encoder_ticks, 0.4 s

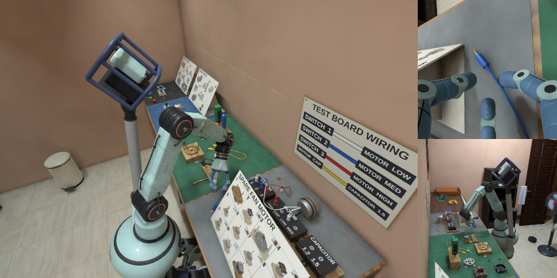R joints -25 14 113 -23 82 -16, 274 46 68, -40 -54 -74, 44 60 -67, 31, tips 0 -22 146, 21 13 147, -20 13 147. Torso joints 157. Base. Camera 101 -639 899, 18 78 -59, 95 -29 -9
1760,2211,3339,1787,2983,1869,31,0,-22,146,21,13,147,-20,13,147,157,0,0,2048

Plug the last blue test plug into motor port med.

1763,2189,3355,1774,2992,1852,30,0,-22,146,20,12,146,-20,12,147,157,0,0,2048
